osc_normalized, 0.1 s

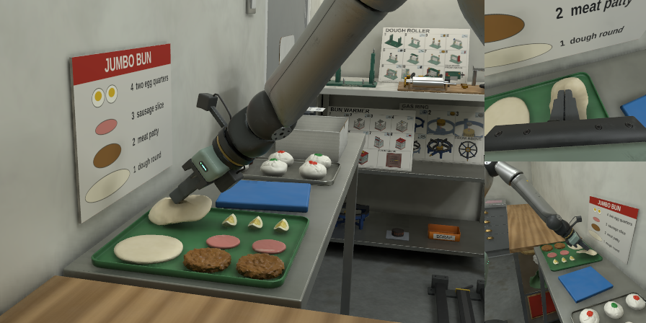R 652 -133 54, 73 -15 -67, -21 -98 0, 1. Camera 310 789 359, 24 -94 -25, -97 -25 1

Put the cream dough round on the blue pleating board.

[-0.007, -0.010, 0.050, 0.000, -0.004, -0.013, 1.00]
